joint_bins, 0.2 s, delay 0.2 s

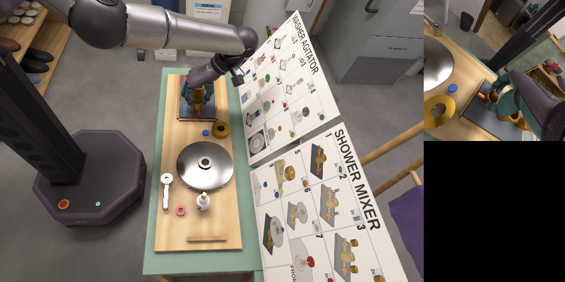R joints 28 112 81 48 90 -104 18, 535 -43 69, 0 0 -100, -100 -9 0, 23, tips 16 27 124, 23 66 125, 6 65 125, -10 43 56, -22 42 51. Torso joints 900. Base. Camera 506 -571 668, 10 53 -84, 100 -4 9

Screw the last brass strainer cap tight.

128 128 128 128 128 128 127 75 127 120 130 128 132 129 128 132 129 128 128 128 128 128 128 128 128 128 128
